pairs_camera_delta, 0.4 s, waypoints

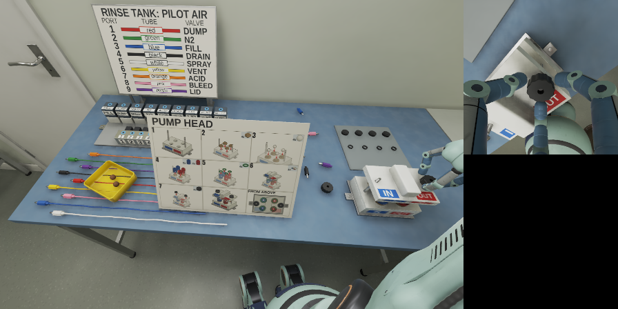R 553 71 540, 0 60 80, 18 79 -59, 40, tips 0 -28 146, 24 14 147, -25 14 146. Base. Head -10 53. Camera 610, 0 -60 -80

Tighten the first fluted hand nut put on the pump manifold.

position x=-1 y=+0 z=+0 rotation rx=-0.1 ry=-29.9 rz=-39.8 grip=+1 thumb thumb_x=+0 thumb_y=-1 thumb_z=+0 index index_x=+0 index_y=+0 index_z=+0 middle middle_x=+0 middle_y=+0 middle_z=+0 | base forward=+0 left=+0 turn_left=+0.0
